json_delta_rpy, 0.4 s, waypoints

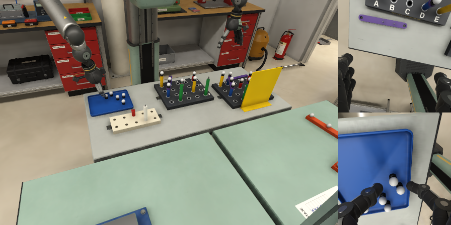R 347 -442 907, -9 24 -97, -98 13 12, 38, tips 0 -28 145, 23 102 129, 0 27 146, -23 103 129. L 414 317 1053, 0 0 -100, 0 -100 0, 126, tips 0 76 145, 23 -74 147, 0 -74 147, -23 -74 147. Base. Camera 1276 -611 1540, -64 40 -65, 50 87 4

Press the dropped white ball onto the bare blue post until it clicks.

{"right": {"position": {"x": -0.3, "y": 12.9, "z": 0.0}, "rotation": {"roll": -12.5, "pitch": -1.7, "yaw": 0.6}, "thumb": {"thumb_x": 0.0, "thumb_y": 0.2, "thumb_z": -0.1}, "index": {"index_x": 0.0, "index_y": 0.6, "index_z": -0.4}, "middle": {"middle_x": 0.0, "middle_y": -0.4, "middle_z": -0.1}, "ring": {"ring_x": 0.0, "ring_y": -0.6, "ring_z": 0.0}}, "left": {"position": {"x": 0.1, "y": 0.0, "z": 0.0}}, "base": {"forward": -0.1, "left": 0.0, "turn_left": 0.0}}
